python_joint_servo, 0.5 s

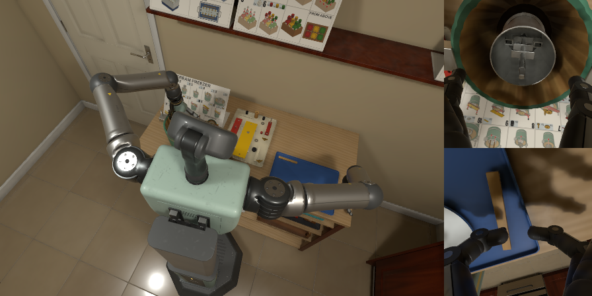R joints 78 74 -125 70 -47 8 -156, 373 -656 33, -4 -5 -100, -38 -92 7, 22, tips 0 -20 128, 23 103 129, 0 19 130, -23 102 130. L joints 107 44 -121 99 -65 9 47, 555 266 233, 5 -6 -100, 12 99 -6, 126, tips 0 76 145, 23 -103 129, 0 -74 147, -23 -103 129. Torso joints 921. Base. Camera -242 -132 1327, 52 10 -85, 24 -97 3
right.servo_j([1.365, 1.298, -2.184, 1.227, -0.813, 0.139, -2.729])
right.gripper.move(0.022)
right.move_thumb(0.000, -0.020, 0.128)
right.move_index(0.023, 0.103, 0.129)
right.move_middle(0.000, 0.019, 0.130)
right.move_ring(-0.023, 0.102, 0.130)
left.servo_j([1.864, 0.775, -2.115, 1.722, -1.126, 0.152, 0.815])
left.gripper.move(0.126)
left.move_thumb(0.000, 0.076, 0.145)
left.move_index(0.023, -0.103, 0.129)
left.move_middle(0.000, -0.074, 0.147)
left.move_ring(-0.023, -0.103, 0.129)
torso.move(0.921)
base.move(0.000, 0.000, 0.000)

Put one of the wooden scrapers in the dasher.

right.servo_j([1.367, 1.297, -2.181, 1.233, -0.817, 0.132, -2.723])
right.gripper.move(0.021)
right.move_thumb(0.000, -0.021, 0.128)
right.move_index(0.023, 0.102, 0.129)
right.move_ring(-0.023, 0.102, 0.129)
